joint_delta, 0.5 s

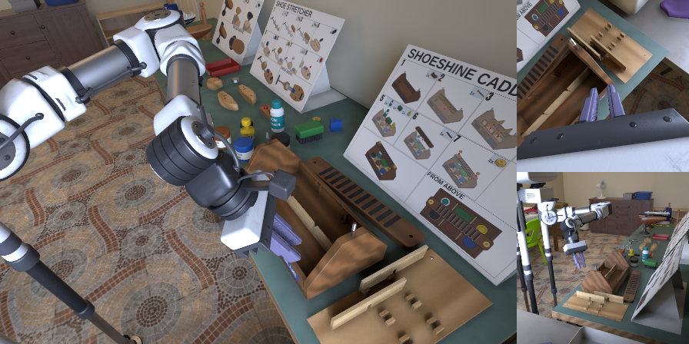R joints -18 96 91 136 120 76 -77, 542 -343 129, 40 -39 -83, -73 -69 -2, 18. Torso joints 588. Base. Camera 369 -539 514, 41 63 -66, 79 -61 -9

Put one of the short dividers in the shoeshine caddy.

R677491533392533639260500 B500500500
